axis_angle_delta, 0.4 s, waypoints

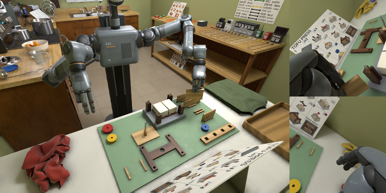R 590 -223 254, 0 0 -100, 100 0 0, 96, tips 16 -12 122, 29 106 123, 6 107 124, -13 40 66. L 559 344 180, 18 -5 -98, -88 45 -18, 3, tips 17 -36 123, 24 -55 124, 6 -55 124, -13 -42 56. Camera 1155 -154 672, -76 25 -60, 31 95 0

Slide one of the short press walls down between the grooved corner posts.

right position: 0.0 0.0 0.0; thumb: 0.0 0.1 0.0; index: 0.0 0.0 0.0; middle: 0.0 0.0 0.0; ring: 0.0 0.0 0.0
left position: -1.6 -3.3 1.5; rotation: -0.13 -0.21 -0.97 24.9; gripper: 0.0; thumb: 0.2 -1.8 -0.6; index: -0.1 1.0 -0.4; middle: 0.0 0.9 -0.4; ring: 0.0 0.0 0.0
